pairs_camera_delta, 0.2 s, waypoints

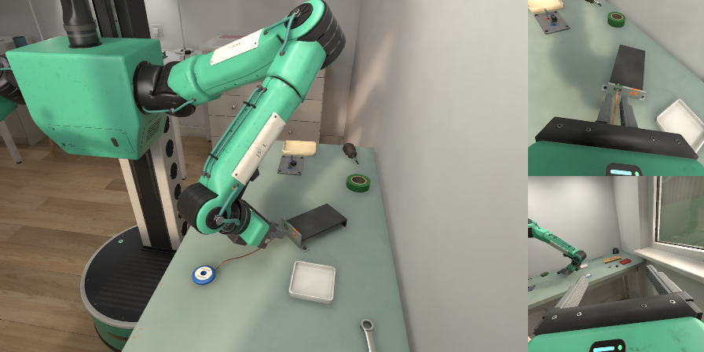R -629 -36 552, 83 36 -43, -56 44 -70, 110. L 26 117 724, 62 30 73, 59 43 -68, 15. Camera 521, -1 -84 -54

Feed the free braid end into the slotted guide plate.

R: position x=+0 y=+0 z=+0 rotation rx=-0.1 ry=+0.0 rz=-0.1 | L: position x=+0 y=+6 z=+4 rotation rx=+2.4 ry=+1.3 rz=-3.0 grip=-3
